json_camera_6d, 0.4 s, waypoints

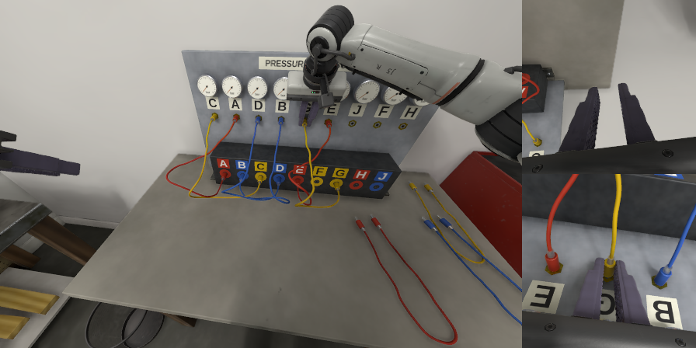R 139 -167 549, 8 28 96, -99 -9 11, 14. L -394 -10 344, -4 14 99, -100 5 -5, 26. Base. Head -4 42. Camera 487, 0 -75 -67
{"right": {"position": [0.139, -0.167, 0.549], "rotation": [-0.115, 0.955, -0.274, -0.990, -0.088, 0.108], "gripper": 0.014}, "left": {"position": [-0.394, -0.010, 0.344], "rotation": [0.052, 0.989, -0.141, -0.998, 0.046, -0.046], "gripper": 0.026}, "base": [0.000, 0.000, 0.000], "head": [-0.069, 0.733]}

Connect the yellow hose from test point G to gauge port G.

{"right": {"position": [0.144, -0.183, 0.567], "rotation": [-0.117, 0.962, -0.245, -0.990, -0.093, 0.109], "gripper": 0.000}, "left": {"position": [-0.394, -0.011, 0.347], "rotation": [0.052, 0.988, -0.144, -0.998, 0.046, -0.046], "gripper": 0.026}, "base": [0.000, 0.000, 0.000], "head": [-0.071, 0.733]}
